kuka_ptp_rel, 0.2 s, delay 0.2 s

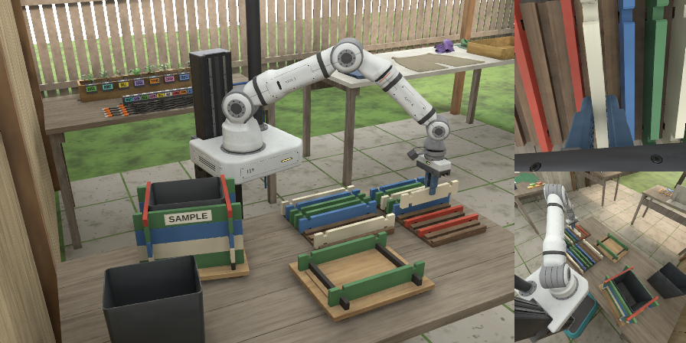R joints -42 59 75 0 47 142, 550 439 112, 0 0 -100, -99 17 0, 11. Torso joints 597. Base. Camera 1488 -856 880, -77 49 -41, 55 83 -3

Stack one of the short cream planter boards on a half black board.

PTP_REL {A1 3.19, A2 -3.02, A3 5.09, A4 0.02, A5 -2.21, A6 -9.94}
GRIP(0.5)
